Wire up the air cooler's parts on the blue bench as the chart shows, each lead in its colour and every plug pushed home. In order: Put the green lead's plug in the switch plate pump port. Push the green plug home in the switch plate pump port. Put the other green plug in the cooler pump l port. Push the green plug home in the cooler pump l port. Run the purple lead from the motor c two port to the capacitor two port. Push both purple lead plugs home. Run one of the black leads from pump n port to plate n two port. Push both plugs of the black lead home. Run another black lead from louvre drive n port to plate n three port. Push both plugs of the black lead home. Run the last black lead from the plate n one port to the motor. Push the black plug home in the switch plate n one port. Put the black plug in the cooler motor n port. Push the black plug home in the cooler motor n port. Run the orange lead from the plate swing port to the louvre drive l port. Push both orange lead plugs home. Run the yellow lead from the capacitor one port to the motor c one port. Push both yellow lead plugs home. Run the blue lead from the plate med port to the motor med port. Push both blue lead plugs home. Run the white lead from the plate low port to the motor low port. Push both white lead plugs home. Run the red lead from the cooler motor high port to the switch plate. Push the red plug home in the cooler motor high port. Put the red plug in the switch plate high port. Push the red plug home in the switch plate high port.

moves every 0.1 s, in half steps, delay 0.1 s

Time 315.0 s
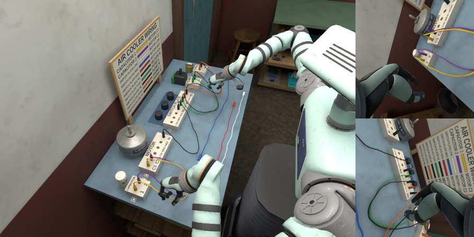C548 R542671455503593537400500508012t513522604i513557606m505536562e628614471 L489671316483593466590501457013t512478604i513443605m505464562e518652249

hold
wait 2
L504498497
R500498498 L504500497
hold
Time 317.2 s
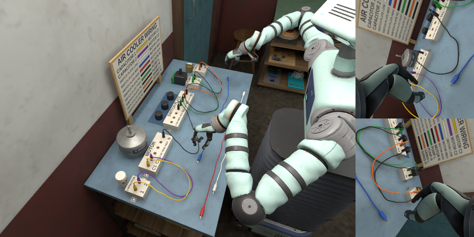C548 R572672512503593537400500509012t513522604i513557606m505536562e658615527 L519671372484593466590500457013t512478604i513443605m505464562e548652304

B498487500
hold
hold
hold
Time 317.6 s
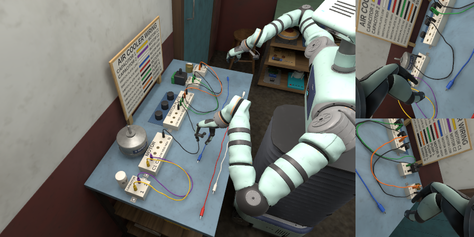C548 R573671513503593537400500509012t513522604i513557606m505536562e659615530 L520672374484593466590500457013t512478604i513443605m505464562e550652307

hold
hold
hold
hold
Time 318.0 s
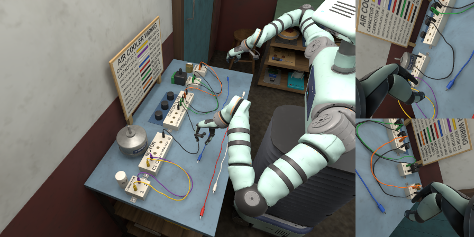C548 R573671514503593537400500509012t513522604i513557606m505536562e660615530 L520671374484593466590500457013t512478604i513443605m505464562e549652307

R502498498
R502506500 L502506500
R502518502 L502518502
R503534504 L503534504
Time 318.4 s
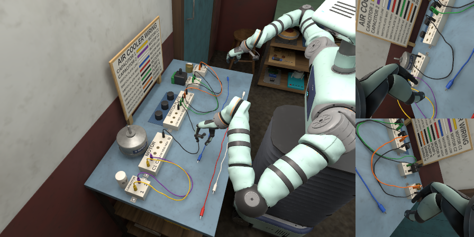C548 R573673514503593537400500509012t513522604i513557606m505536562e660615530 L520673374484593466590500457013t512478604i513443605m505464562e549652307

R503546504 L505546505
R503552504 L505552507
R501550504 L503550506
R501538504 L503538504
